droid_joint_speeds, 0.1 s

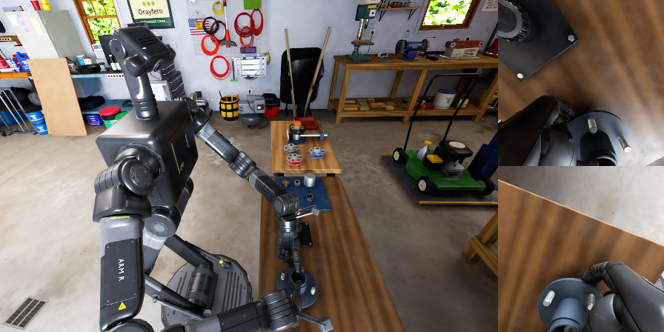R joints 26 59 -46 94 -99 56 -56, 444 -269 45, 31 85 -42, -5 -42 -91, 59, tips 15 12 124, 24 87 125, 6 85 125, -10 40 61, -21 40 55. L joints 42 -2 -61 71 47 -69 149, 446 -187 46, 10 -91 -41, 0 -41 91, 39, tips 15 -12 124, 15 -88 126, 7 -44 72, -10 -41 64, -21 -40 57. Torso joints 377. Base. Camera 349 -615 776, -8 81 -57, 100 7 -4

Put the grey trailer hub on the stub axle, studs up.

[0.04, 0.07, 0.02, 0.15, 0.00, 0.07, 0.13, 0.54, 0.000, 0.000, 0.000, 0.000, 0.000, 0.000, 0.000, 0.000, 0.000, 0.000, 0.000, 0.000, 0.000, 0.000, 0.000, 0.16, 0.10, -0.16, 0.15, 0.16, -0.02, 0.18, 0.77, 0.000, 0.000, 0.000, -0.005, 0.011, 0.002, 0.000, 0.000, -0.011, 0.000, 0.000, -0.019, -0.004, 0.000, -0.013, 0.008, 0.000, 0.000, 0.00]
